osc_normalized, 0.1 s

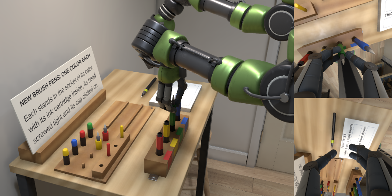R 525 -332 139, 0 1 -100, -97 -25 0, 30, tips 0 -24 145, 12 23 147, -12 23 146. L 395 -33 120, -5 -12 -99, -37 -92 13, 10, tips 0 13 145, 12 -14 147, -12 -14 146. Base. Camera 194 777 585, 29 -83 -47, -94 -33 1

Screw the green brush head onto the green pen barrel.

[0.000, 0.000, 0.000, 0.000, 0.000, 0.000, 0.52, 0.000, 0.000, 0.000, 0.000, 0.000, 0.000, 0.000, 0.000, 0.000, 0.004, 0.003, -0.002, 0.000, 0.000, 0.000, 0.61, 0.000, 0.020, 0.000, 0.000, -0.020, 0.000, 0.000, -0.024, 0.000, 0.000, 0.000, 0.000]
